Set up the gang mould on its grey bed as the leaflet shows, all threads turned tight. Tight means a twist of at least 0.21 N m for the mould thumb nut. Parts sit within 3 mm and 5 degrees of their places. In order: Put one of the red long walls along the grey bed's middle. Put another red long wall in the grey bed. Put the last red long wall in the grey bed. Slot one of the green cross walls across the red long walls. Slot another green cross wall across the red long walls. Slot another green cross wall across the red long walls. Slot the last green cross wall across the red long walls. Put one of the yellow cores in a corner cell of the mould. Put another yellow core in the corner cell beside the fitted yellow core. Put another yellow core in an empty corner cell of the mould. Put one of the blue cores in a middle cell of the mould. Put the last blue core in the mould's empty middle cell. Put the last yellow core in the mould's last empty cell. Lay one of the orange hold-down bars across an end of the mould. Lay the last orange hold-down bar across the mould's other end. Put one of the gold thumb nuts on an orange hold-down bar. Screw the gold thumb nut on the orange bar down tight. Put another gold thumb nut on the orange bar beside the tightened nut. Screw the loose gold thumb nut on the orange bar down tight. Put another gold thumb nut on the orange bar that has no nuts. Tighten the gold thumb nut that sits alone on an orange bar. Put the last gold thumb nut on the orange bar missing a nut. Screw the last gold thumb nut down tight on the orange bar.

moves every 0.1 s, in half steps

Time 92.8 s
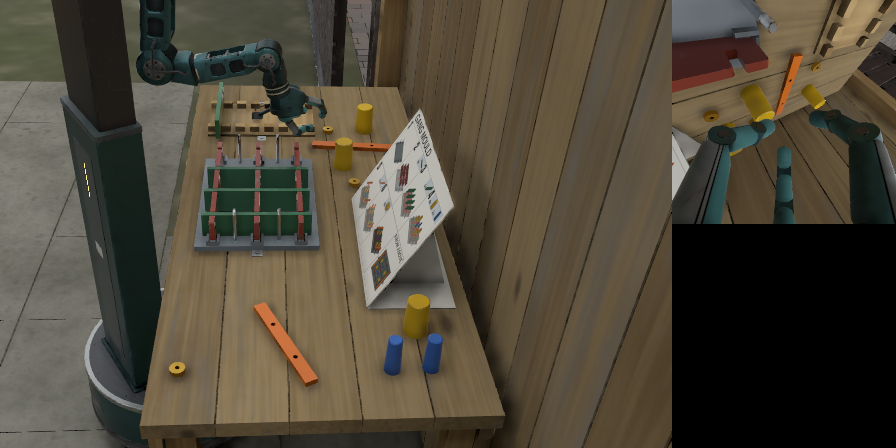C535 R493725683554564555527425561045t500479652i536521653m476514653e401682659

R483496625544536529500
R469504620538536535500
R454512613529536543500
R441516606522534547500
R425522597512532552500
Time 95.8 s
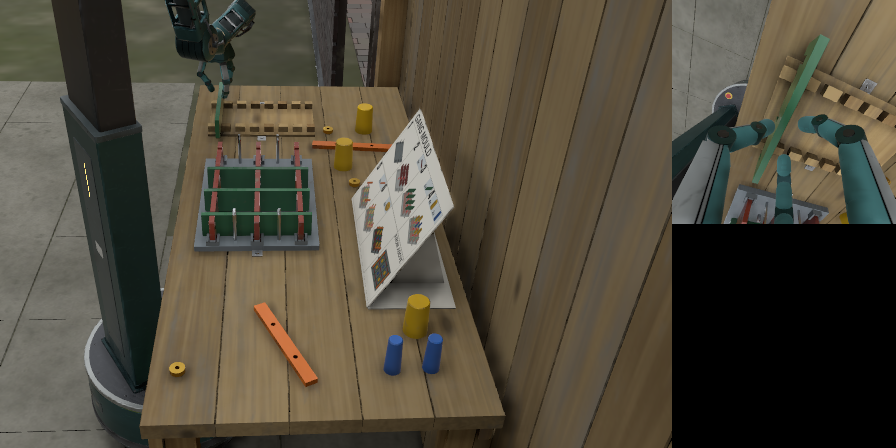C535 R423739749500600500600500495045t500479652i524514653m464521653e420678685

hold
hold
R500504500
R501512501
R501518501501500499500
R500524500
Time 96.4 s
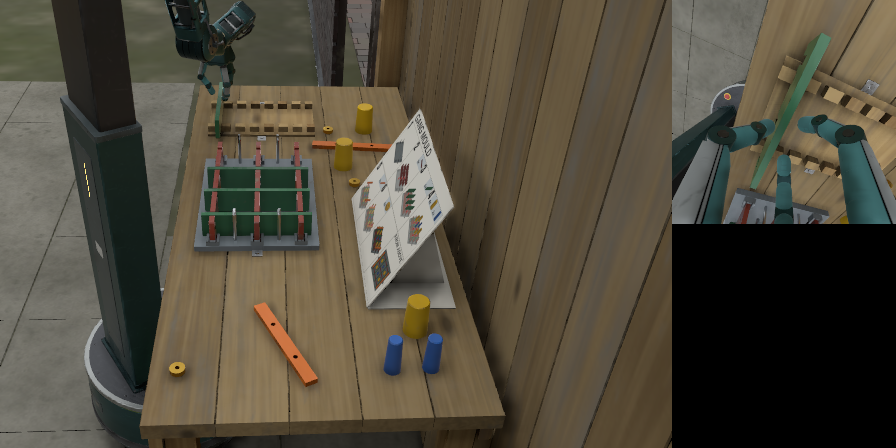C535 R423742749500600500600500495045t500479652i524514653m463521653e420678685

R499528499
R500528500
R500524500
R500520500
R500514500
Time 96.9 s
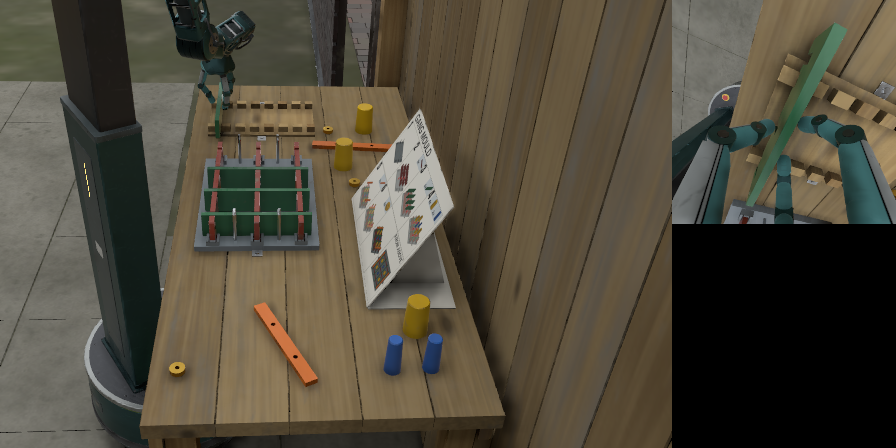C535 R423749749500600500600500495045t500479652i524514653m463521653e420678686

R501508501500500500500
hold
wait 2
Rt500510501i495497500m508495500
hold
Rt500511499
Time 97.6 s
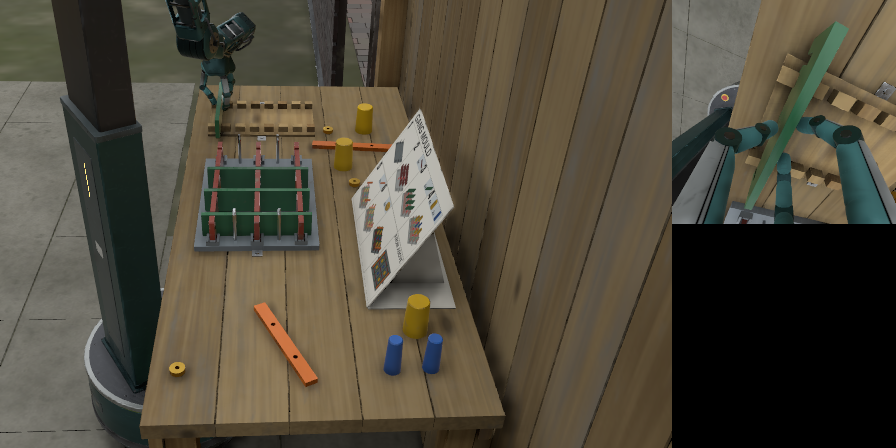C535 R423749749500600500600500495034t500485654i521512653m468518653e421678686

Rt500511497
Rt500513495m503498499
Rt500517493i497498499m504498499
Rt500518491i496497498m506497498
Rt500520489i494497497m507496498
Rt500521488i493496497m509495498
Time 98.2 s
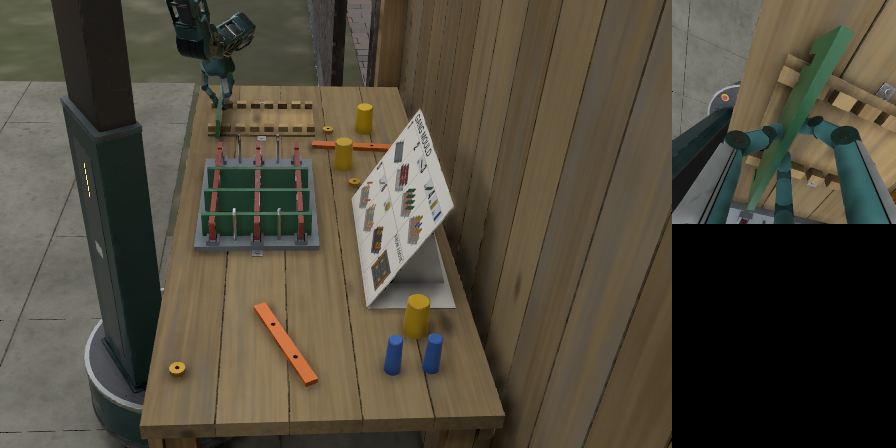C535 R423749749500600500600500495029t500491653i520512653m470517653e421678686

Rt500522486i491495496m510494497
hold
hold
R501484499
R503464500
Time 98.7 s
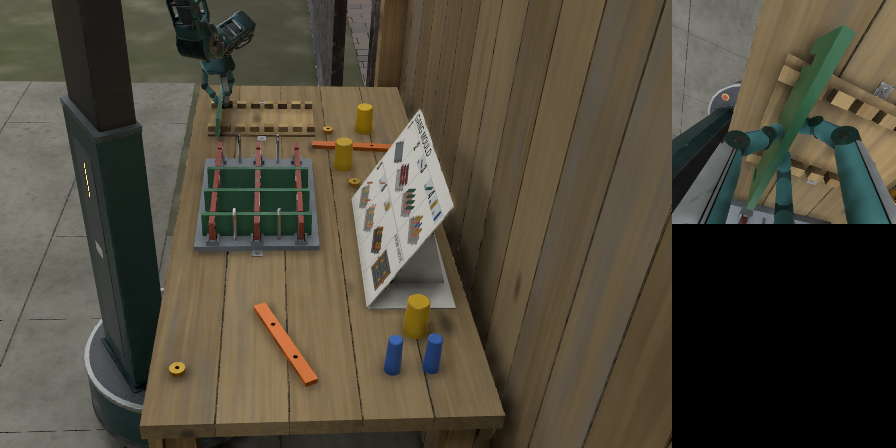C535 R423747749500600500600500495028t500491653i520512653m470517653e421678686

R510440498504506498500
R524424492507512498500
R552426469508526500500t500504497i497498499m502499499
R582440448508540497500t500506496i496497499m503498499
R596456427504548496500t500509495i494497499m504498499
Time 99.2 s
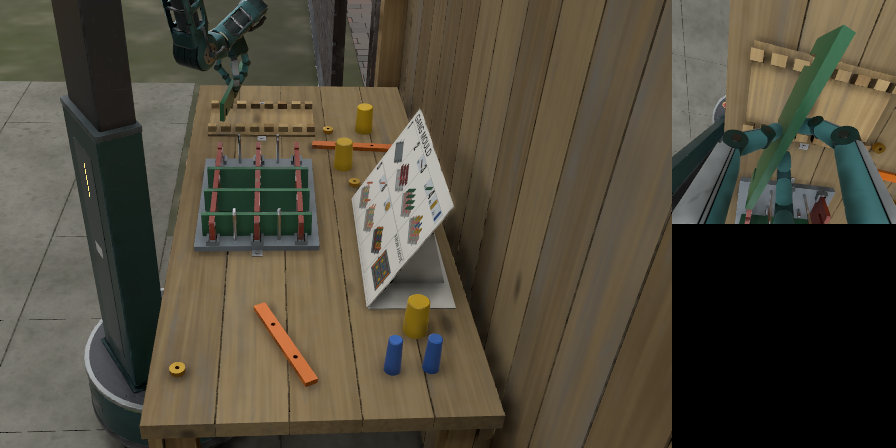C535 R437730741503600507596499472029t500489653i520512653m470517653e421681677

R594466418503552497500t500513493i493496498m505497498
R585474407500554497500t500516492i492495497m506496498
R576478399497558497500t500518492i491495496m507496498
R566482389497560497500
R555484383496562499500
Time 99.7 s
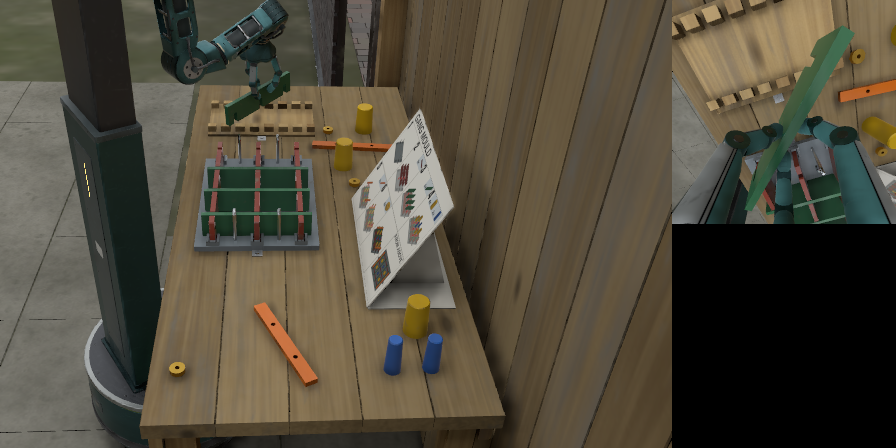C535 R458723714507600504569498427028t500491653i520512653m470517652e416683663

R541484378494566500500t500506497i498499498m502499500
R528486374496570502500t500508494i497498497
R514488372494572503500t500511492i495497497m504498500
R500494378493572505500t500514490i494496497
R491514403495560506500t500517490i493496498m506497499
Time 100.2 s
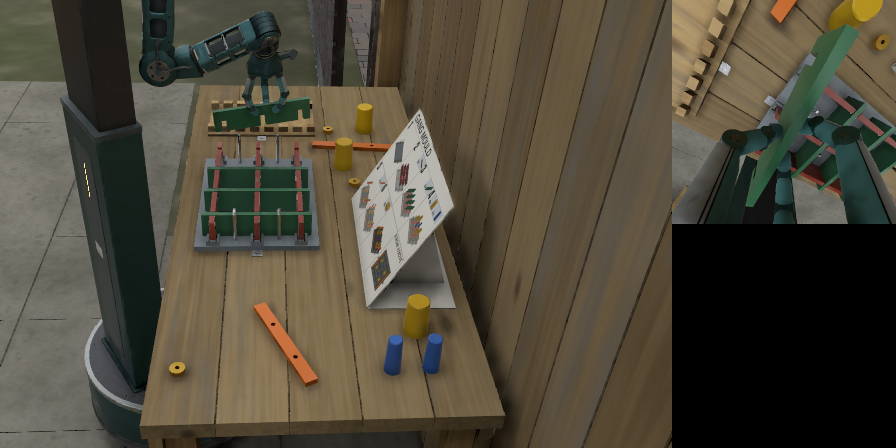C535 R463720681504600497511497401029t500490652i520512652m470517653e402682658

R488536433495544506500t500519490i491495498m507496498
R493546466496524504500
R498544490
R501528499
Rt500504499i498499499m501499499
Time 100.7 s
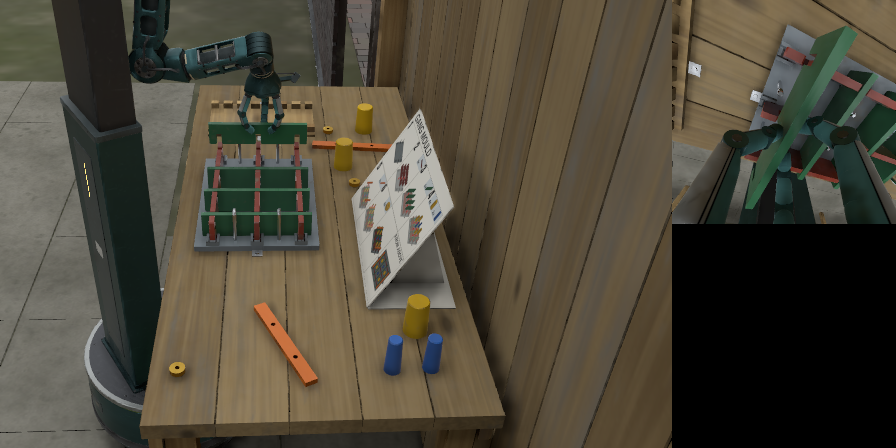C535 R462730674500600495496495400028t500491652i520512653m471517653e396681660

Rt500506498i497498498m502499498
Rt500510497i495497497m503498498
Rt500514494i494496496m504498497
Rt500517492i493496496
Rt500519490i492495496m505497499
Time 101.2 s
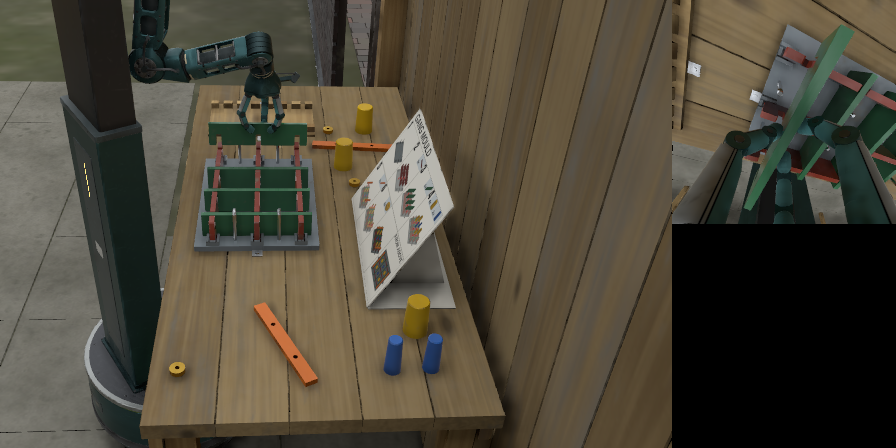C535 R462730674501600495496495400028t500491654i520512652m470517651e396681660

hold
hold
R499498499503500500500
R499498499507500501500
R500498497510498501500
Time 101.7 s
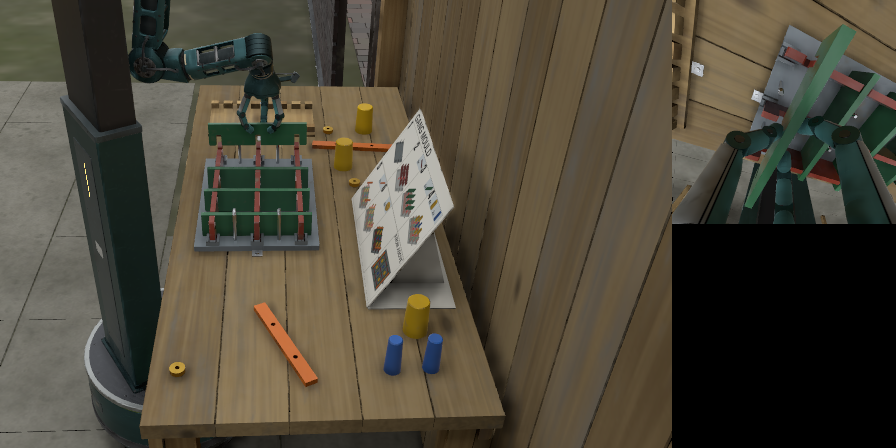C535 R462730674500600499496499400028t500491654i520512652m470517652e395681660

R501498499513498501500
R501498499511498499500
hold
R500502500503500500500
R500506500
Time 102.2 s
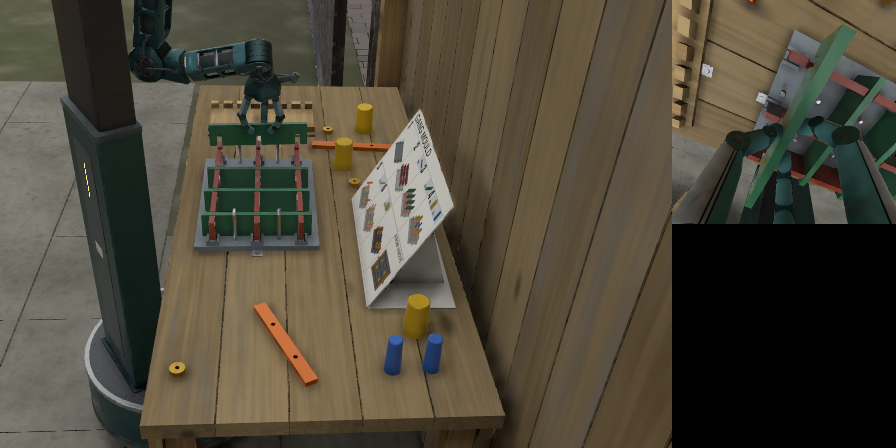C535 R462730674500600506497506400028t500491654i520512652m470517652e396681662

R500512500
R500518500
R499524499
R499528499
R500528500
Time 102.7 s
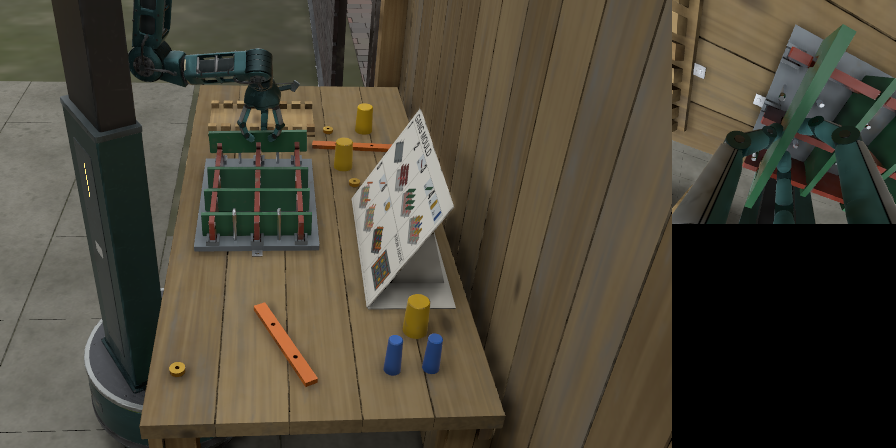C535 R462736674500600506497506400028t500491654i520512652m470517652e396681662

R500526500
R500524500
R500524500
R500524500
R500526500
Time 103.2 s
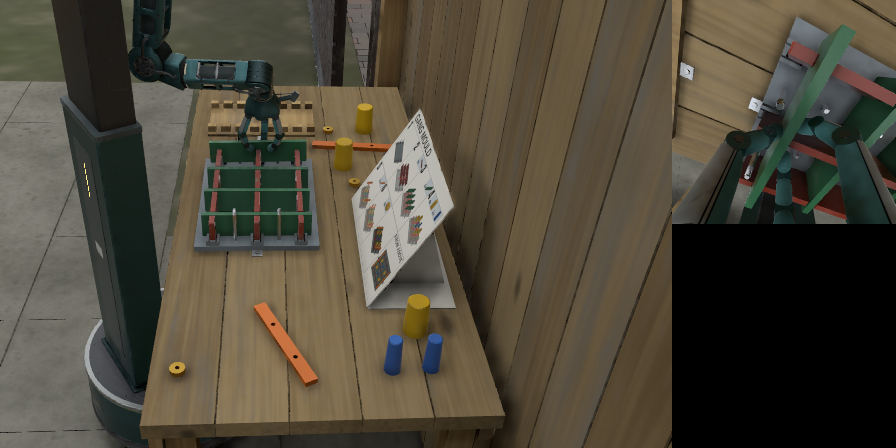C535 R462743674500600506497506400028t500491654i520512652m470517652e396681662

R500524500
R500522500
R500514500
R500508500
hold
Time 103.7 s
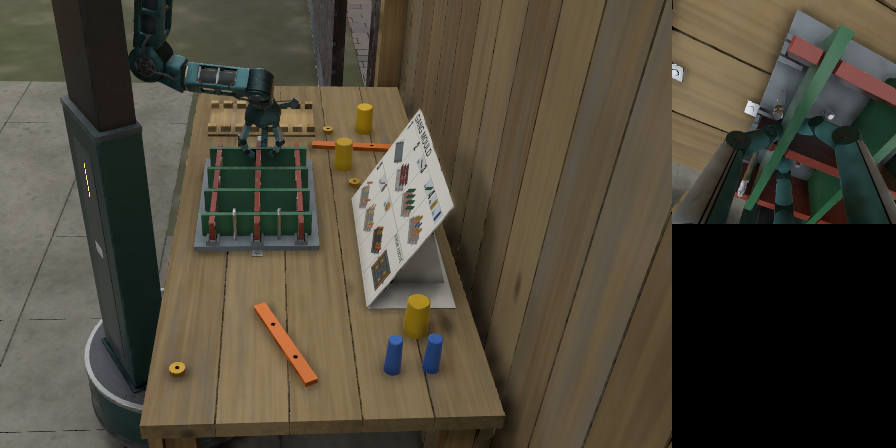C535 R462748674500600506497506400028t500491654i520512652m471517652e396681662

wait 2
Rt500492499i506503500m490506500
Ri508505500
Rt500492498i507504499m490506500
R500500500t500490499i505503500m494504500
Rt500493500i499500500m499500500
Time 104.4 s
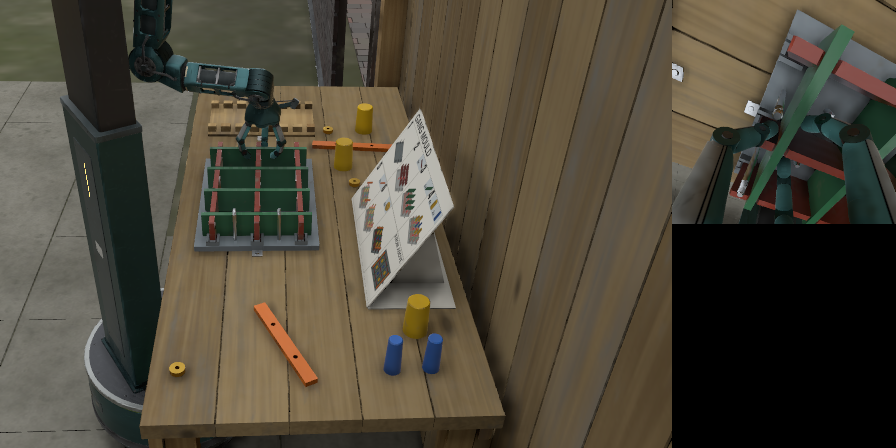C535 R462748674500600506497506400047t500482652i527516652m461523652e396681662

Rt500496501i497498501m502499500
Rt500500501
hold
hold
hold
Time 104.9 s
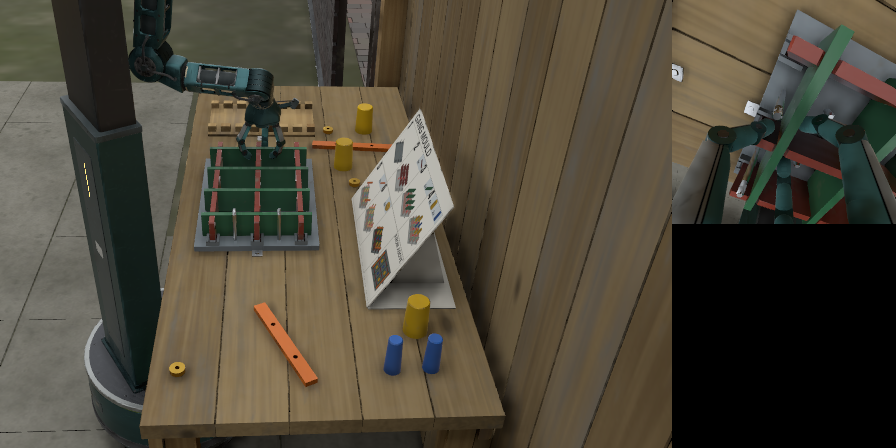C535 R462748674500600506497506400046t500478653i524514653m462522652e396681662

R500484500t500490500i503502500m510494500
R503464500t500485500i508505500m505497500
R519448503
R540442509
R573454515499500501500
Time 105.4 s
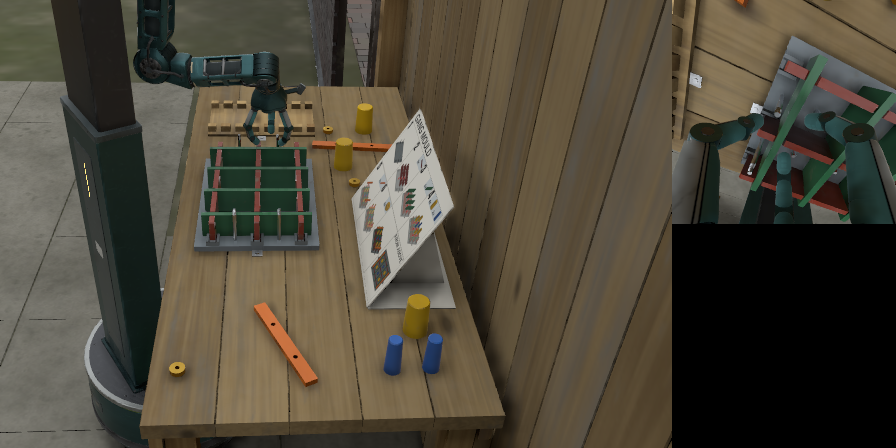C535 R468736675501600506497506400057t500464653i532518653m468519652e400682661

R604474519496500502500
R619490521494500500500
R619498524496502499500
R616500524496502499500
R614498523
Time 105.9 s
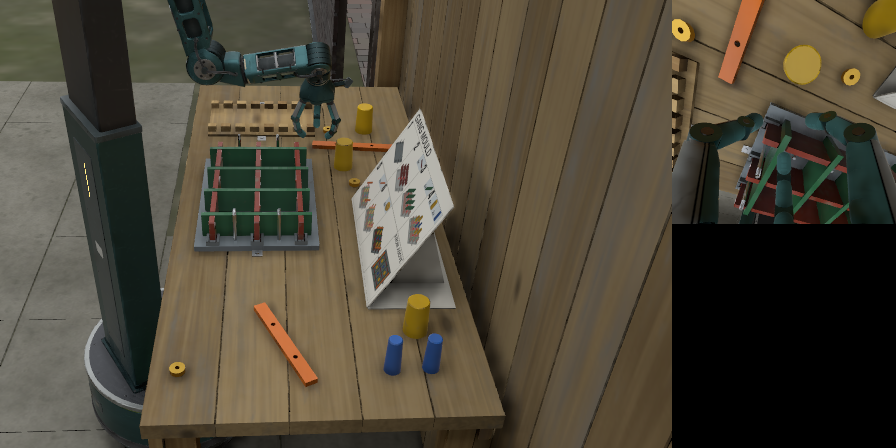C535 R499734681500600501496501400058t500463653i532519653m468519652e429681660

R603498521497500500500
R586500516
R556510510
R530516506
R509512502
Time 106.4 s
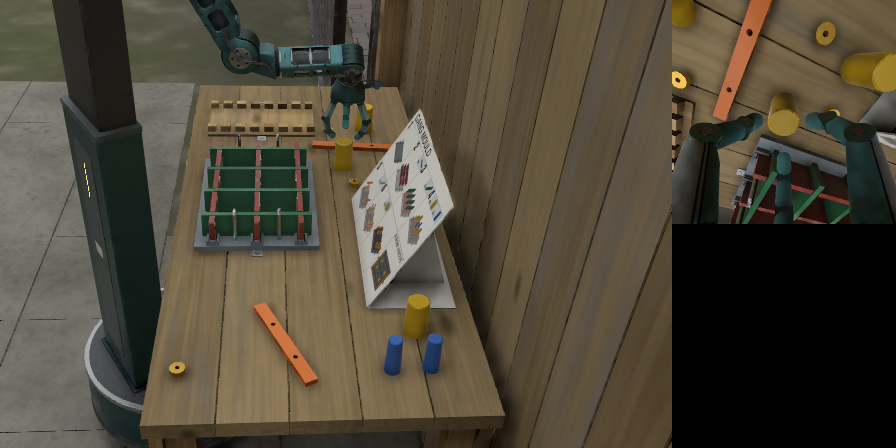C535 R516737684499600500496500400058t500463653i532519653m468519652e450674662

hold
hold
hold
hold
R500506500
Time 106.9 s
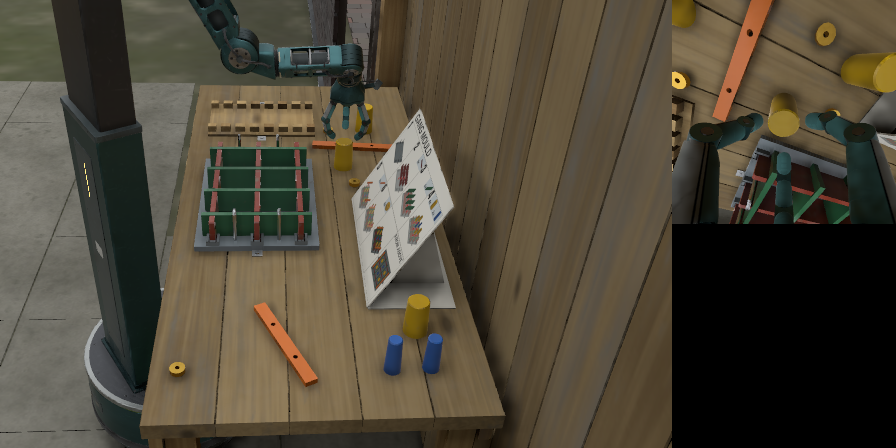C535 R516737685500600500496500400058t500463653i532519653m468519652e450674662

R499512499500502497500
R497518500
R497522500500500500500
R500526500
R501528501
